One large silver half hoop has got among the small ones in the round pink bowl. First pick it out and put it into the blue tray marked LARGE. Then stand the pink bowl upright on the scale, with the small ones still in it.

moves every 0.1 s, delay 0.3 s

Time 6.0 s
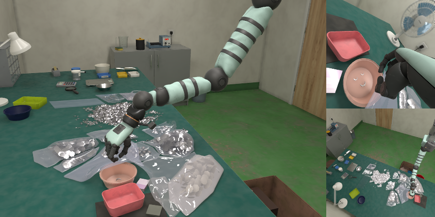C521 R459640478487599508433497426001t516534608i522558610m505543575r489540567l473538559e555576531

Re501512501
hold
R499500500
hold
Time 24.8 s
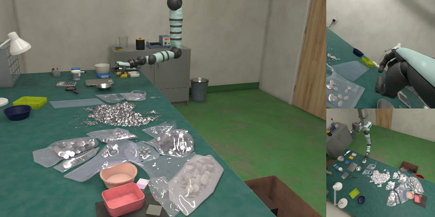C521 R414628742443576469433435465002t516534608i522558610m505544574r489540566l473538559e524600821

R503500491
R501500497
hold
hold
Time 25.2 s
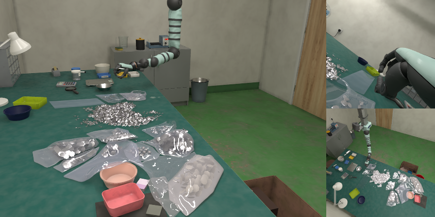C521 R419627728440571464440429463002t516534608i522558610m505544574r489540566l473538559e521601818

Rt499499501i500502502m500500501
Rt499493507i501511510m500501512
Rt499476516i502529516m500509532
Rt500466515i503540512m500537547
Rt501466508i503534504m500559538
Rt501476500m500547519
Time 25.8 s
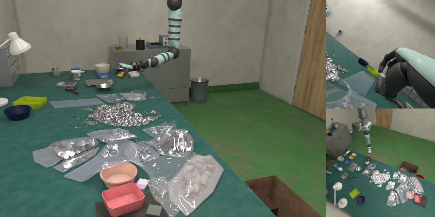C521 R419627727440571463440429463005t515533610i522562614m505543577r489540566l473538559e520601818

Rt500486497i501507498m500529502
Ri500502499m500512499
hold
Rt500499500m500503500
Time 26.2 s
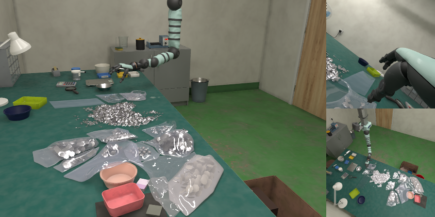C521 R419627727440571463440429463090t515494625i526604625m505595626r489540566l473538559e520601818

B500504500
B500510500
B500515500
B500520500
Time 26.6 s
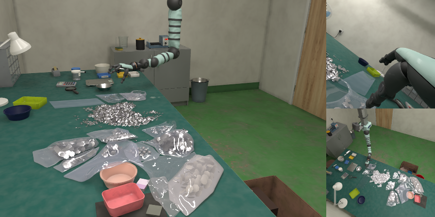C521 R419627727440571463440429463096t515487623i526602626m505606625r489540566l473538559e520601818

B500525500
B500530501
B500534501
B500538500
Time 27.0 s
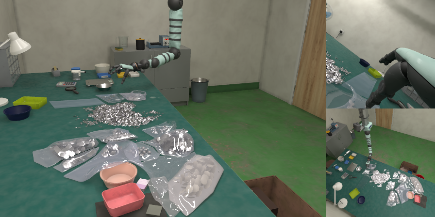C521 R420627721440571463440429463096t515488623i526601626m505606625r489540566l473538559e522601812

B500543500
B500547500
B500550501
B500554501
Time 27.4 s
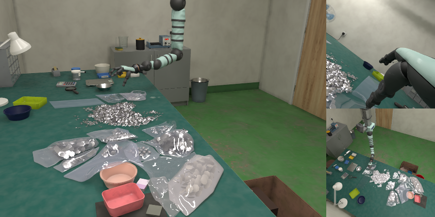C521 R425627707440571463440429463096t515488623i526601626m505606625r489540566l473538559e526601797

B500557500
B500560500
B500562501
B500565501
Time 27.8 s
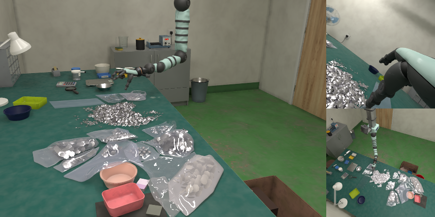C521 R432627685440571463440429462096t515488623i526601626m505606625r489540566l473538559e533601776

B500568501
B500569501
B500570500
B500571500
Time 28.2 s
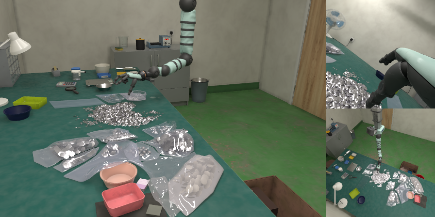C521 R441627655440571463440429462096t515488623i526601626m505606625r489540566l473538559e544601742

B499573501
B499573501
B500573501
B500572501
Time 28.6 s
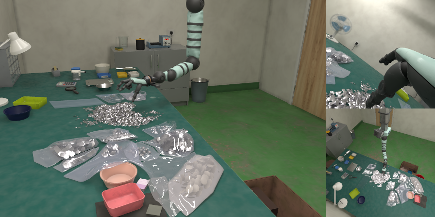C521 R450627628440571463440429462096t515488623i526601626m505606625r489540566l473538559e551601719

B500571500
B500570500
B500569501
B500567501
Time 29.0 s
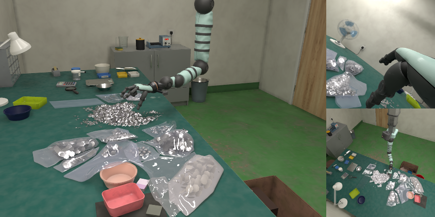C521 R460627596440571463440429462096t515488623i526601626m505606625r489540566l473538559e561601688

R500500501 B500566501
B500563501
B500560500
B500557500
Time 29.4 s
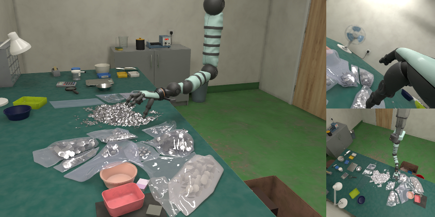C521 R469627567440571463440429462096t515488623i526601626m505606625r489540566l473538559e570601659

B500554501
B500550501
B500546500
B500543500
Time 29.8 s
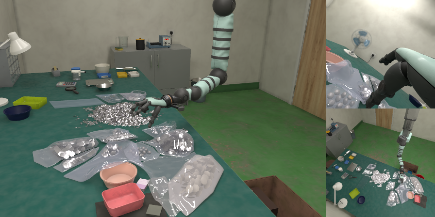C521 R478627541440571462440429462096t515488623i526601626m505606625r489540566l473538559e578601633

B500539500
B500534500
B500529501
B500525501
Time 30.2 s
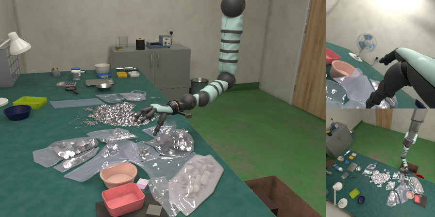C521 R484627520440571462440429462096t515488623i526601626m505606625r489540566l473538559e585601612

B500520500
B500515500
B500510500
hold
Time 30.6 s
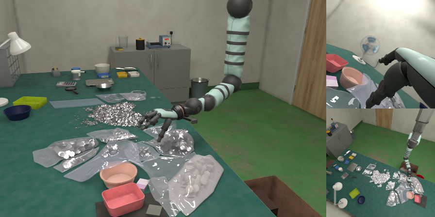C521 R489627507440571462440429462096t515488623i526601626m505606625r489540566l473538559e589601599

hold
hold
hold
hold
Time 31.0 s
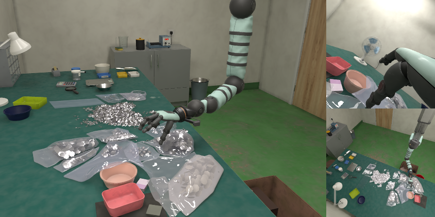C521 R490627502440571462440429462096t515488623i526601626m505606625r489540566l473538559e590601595

hold
R496505492500502499500t500502501i500501500m500498500
R490510484501505498500t500505501i500497500m500494500
R484514474502507497500t500508501i499494500m500491500
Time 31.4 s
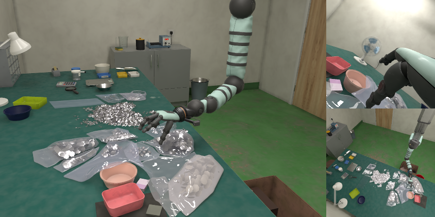C521 R490627503440571462440429462096t515488623i526601626m505606625r489540566l473538559e590601595

R482519469502509496500t500511501i499491500m500490500
R482520468502509496500t500512500i499491499m500489500
R483517471502508496500t500509500i499490499m500489500
R487513479502506496500i499490500m500489500
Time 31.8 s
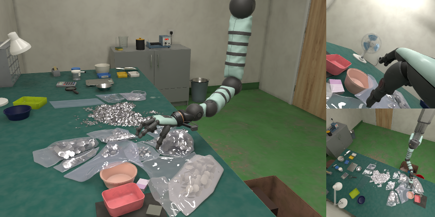C521 R486631497440573467436432465093t515492624i525598626m505601625r489540566l473538559e585600587

R492508487501504498500t500502498i499490500m500489500
R497504495501502499500t500504500i499490500m500489500
Rt500508500i499489500m500489500
R500500500t500510500i499490500m500489500
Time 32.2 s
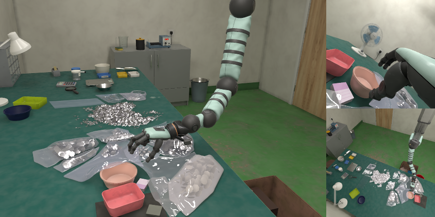C521 R479639484441577476428436471067t515504625i524585625m505587625r489540566l473538559e575595568

Rt500511500i500495500m500495500
Rt500511500i500496500m500495500
Rt500503500i500499500m500499500
Rt500503499i500496499m500496499r500500499l500500499
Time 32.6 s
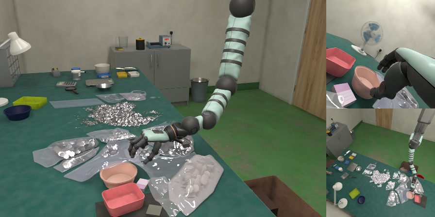C521 R478640483441578478427437472047t515511624i523572626m505574625r489540566l473538559e574594564

Rt500501500i500499500m500499500r500500501l500500501
Rt500505500l500500501
Rr500500501l500500501
Rt500501500m500499500
R498507500t500501500i500501500m500501500
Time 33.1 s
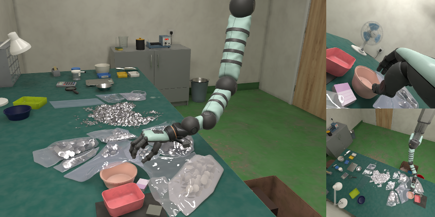C521 R478640483441578478427437472033t515520624i522568625m505568625r489540565l473538559e574594565

R496516499t500501500m500501500
R495520498500501500500m500501500
R496520498
R496518498
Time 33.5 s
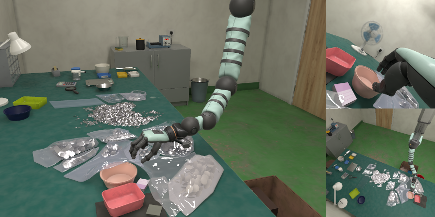C521 R478641483441578478427437472030t515523624i522569625m505568625r489540566l473538560e573594564

R496517499i500499500m500499500
R495515498t499504500i500495500m500496500
R496514498m500495500
R498509499t500504500i499495500m500495500
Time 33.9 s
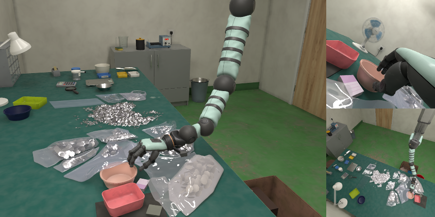C521 R475651482441578478427437473030t516524624i522569625m505569625r489540566l473538560e568589556

Rt500504500i499494500m500495500
Rt500504500m500495500
Rt500504500i499494500m500495500
Rt500504500i499494500m500495500
